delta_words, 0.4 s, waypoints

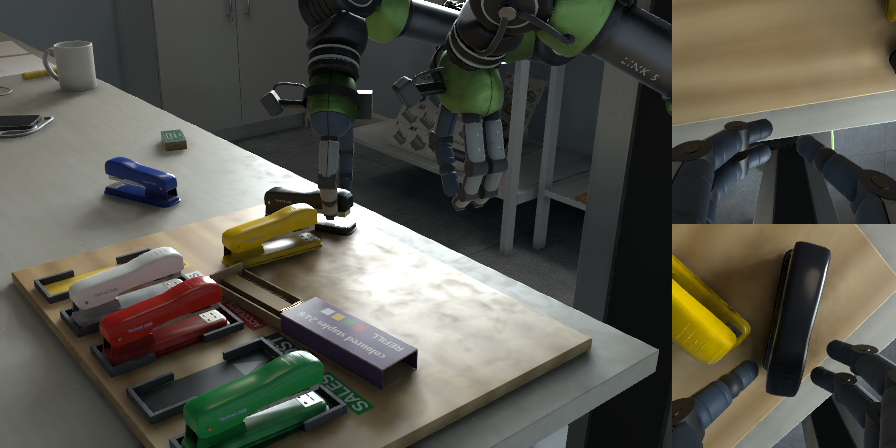R -5 353 891, 0 100 4, 11 -4 99, 49, tips 0 -30 145, 12 43 147, -12 29 147. L 132 303 785, 0 100 0, -37 0 93, 20, tips 0 19 145, 12 -18 147, -12 -18 147. Camera 1160, 0 40 92, 100 1 0

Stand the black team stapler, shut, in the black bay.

R left 2 up 2 away 3 tipaway 1 cw 12 close 5t500500500i500489500m500499500 L right 0 close 1t500500500i500500500m500500500
